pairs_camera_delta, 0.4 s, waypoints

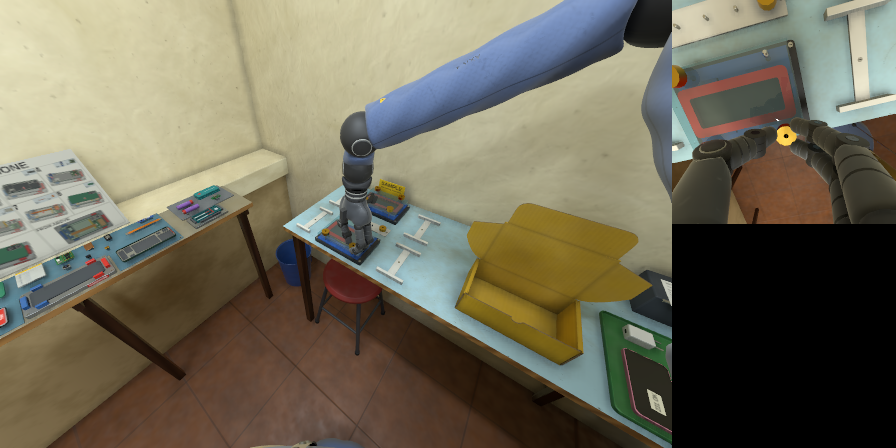R 54 62 725, 0 76 64, 57 53 -63, 15, tips 0 -20 176, 15 17 178, -15 19 177. Base. Camera 581, 0 -76 -64

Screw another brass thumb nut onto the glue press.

position x=+0 y=+0 z=+0 rotation rx=+0.1 ry=+35.0 rz=+29.2 grip=-15 thumb thumb_x=+0 thumb_y=+5 thumb_z=-2 index index_x=+0 index_y=-5 index_z=-2 middle middle_x=+0 middle_y=-4 middle_z=-1 | base forward=+0 left=+0 turn_left=+0.0
